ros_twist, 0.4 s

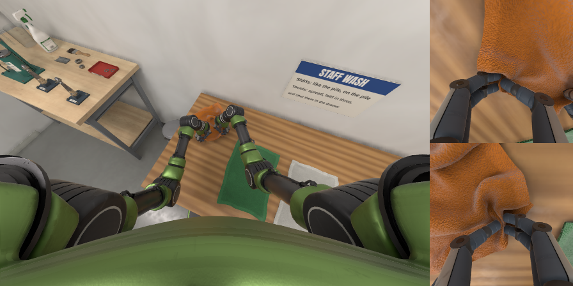R 601 -46 838, -1 -3 -100, -31 -95 3, 3, tips 0 -9 142, 12 11 145, -12 10 144. L 553 73 835, -1 2 -100, 50 -87 -2, 0, tips 0 7 139, 12 -9 142, -12 -10 142. Base. Head 0 63. Camera 97 0 1663, 45 0 -89, 0 -100 0

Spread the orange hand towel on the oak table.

right_twist: {linear: {x: -0.004, y: 0.007, z: 0.002}, angular: {x: 0.00, y: 0.00, z: 0.00}}
right_gripper: {position: 0.000}
right_thumb: {thumb_x: 0.000, thumb_y: 0.000, thumb_z: 0.000}
right_index: {index_x: 0.000, index_y: 0.000, index_z: 0.000}
right_middle: {middle_x: 0.000, middle_y: 0.000, middle_z: 0.000}
left_twist: {linear: {x: 0.000, y: 0.000, z: 0.000}, angular: {x: 0.00, y: 0.00, z: 0.00}}
left_gripper: {position: 0.003}
left_thumb: {thumb_x: 0.000, thumb_y: 0.015, thumb_z: 0.010}
left_index: {index_x: 0.000, index_y: -0.011, index_z: 0.007}
left_middle: {middle_x: 0.000, middle_y: -0.010, middle_z: 0.006}
cmd_vel: {linear: {x: 0.000, y: 0.000}, angular: {z: 0.000}}
head: {pan: 0.00, tilt: 0.00}
